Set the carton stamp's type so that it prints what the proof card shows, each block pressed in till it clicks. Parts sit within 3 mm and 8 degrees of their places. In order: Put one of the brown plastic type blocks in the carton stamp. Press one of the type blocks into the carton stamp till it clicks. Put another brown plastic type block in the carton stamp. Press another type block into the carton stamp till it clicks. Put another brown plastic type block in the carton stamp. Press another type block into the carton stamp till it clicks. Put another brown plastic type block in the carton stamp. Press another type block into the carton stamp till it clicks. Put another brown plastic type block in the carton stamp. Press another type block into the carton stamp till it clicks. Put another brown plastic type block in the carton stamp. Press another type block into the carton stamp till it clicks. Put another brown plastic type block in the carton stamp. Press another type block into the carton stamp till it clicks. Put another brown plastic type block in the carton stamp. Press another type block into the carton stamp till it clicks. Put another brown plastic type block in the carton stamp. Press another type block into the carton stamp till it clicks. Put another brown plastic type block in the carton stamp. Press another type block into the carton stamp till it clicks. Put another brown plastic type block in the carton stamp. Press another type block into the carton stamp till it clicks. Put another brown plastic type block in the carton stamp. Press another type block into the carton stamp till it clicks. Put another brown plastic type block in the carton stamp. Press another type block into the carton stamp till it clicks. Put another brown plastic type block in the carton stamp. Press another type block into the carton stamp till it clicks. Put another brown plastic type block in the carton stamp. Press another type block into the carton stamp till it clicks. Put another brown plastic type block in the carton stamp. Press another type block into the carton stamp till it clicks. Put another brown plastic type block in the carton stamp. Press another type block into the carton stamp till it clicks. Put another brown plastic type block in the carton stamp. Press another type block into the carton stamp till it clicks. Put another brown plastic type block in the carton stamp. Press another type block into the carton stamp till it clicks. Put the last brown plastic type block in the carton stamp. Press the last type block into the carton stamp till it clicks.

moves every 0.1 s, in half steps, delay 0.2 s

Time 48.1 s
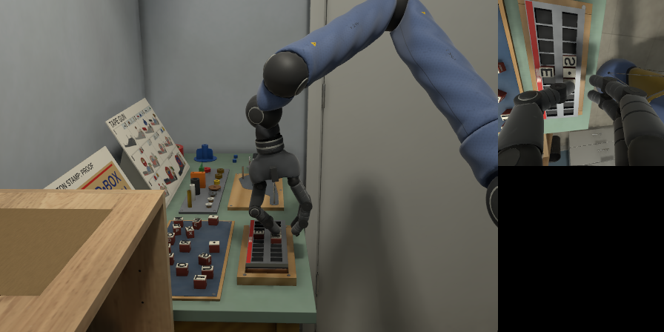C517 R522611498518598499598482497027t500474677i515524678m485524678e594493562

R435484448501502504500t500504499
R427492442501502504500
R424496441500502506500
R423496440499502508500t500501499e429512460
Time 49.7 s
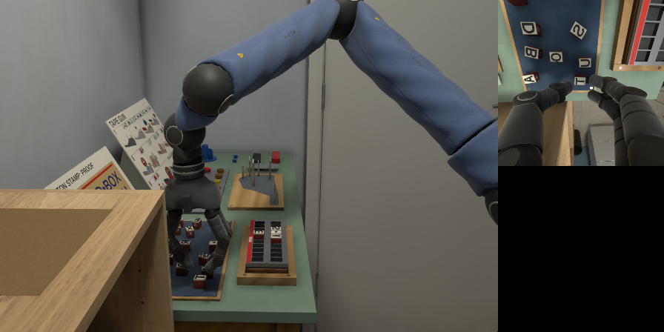C517 R477616465506600500599494492026t500475676i515524678m485524678e555497534

hold
R503498500
hold
hold
R502496499
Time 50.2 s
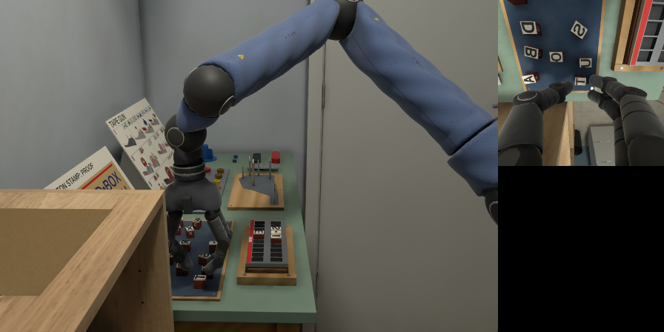C517 R477617465506600500600494492026t500475676i515524678m485524678e555497535

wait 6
R500512500
R498526501
R500528500
R502520499
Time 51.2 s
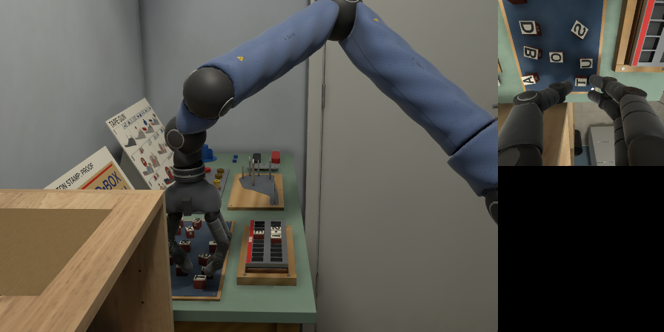C517 R477620465506600500600494492026t500475676i515524678m485524678e554498535

R504510499
R504504499
hold
hold
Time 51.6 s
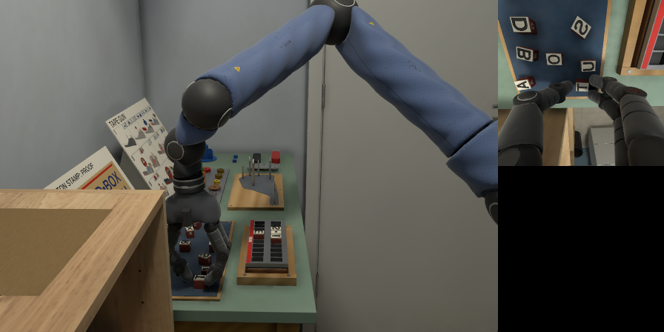C517 R477623465506600500600494492026t500475676i515524678m485524678e553500535

Rt500504500i500496500m500496500
Ri500495500m500495500
Rt500505500i500495500
Rt500502500i500499500m500499500
Rt500503499i500498499m500499499
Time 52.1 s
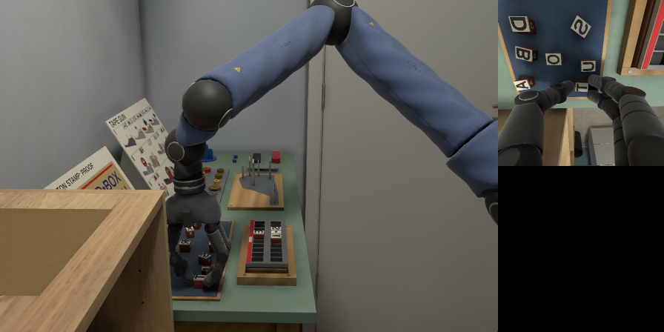C517 R477623465506600500600494492020t500478677i515520678m485520678e553500535

Rt500505498i500496498m500496498
Rt500507497i500494498m500494498
hold
Rt500507498
